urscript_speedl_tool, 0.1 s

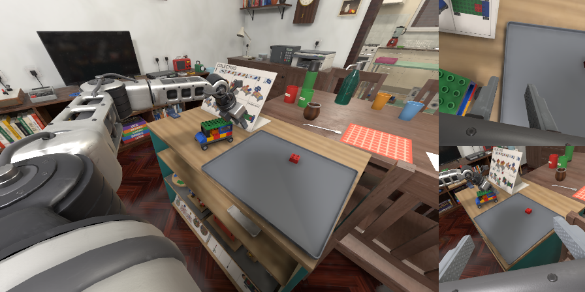R 309 47 25, -17 38 91, 98 -4 21, 110. L 89 310 583, 47 81 35, 59 0 -81, 38. Base. Head 46 36. Camera 427, 0 59 81, 100 0 0

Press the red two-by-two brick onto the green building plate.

speedl(in_tool([0.000, 0.000, 0.000, 0.00, 0.00, 0.00]), a=5) # right
rq_move(0) # right
speedl(in_tool([0.039, 0.201, 0.094, 0.19, -0.01, -0.23]), a=5) # left
rq_move(168) # left
set_base([0.000, 0.000, 0.00])
set_head([0.00, 0.00])
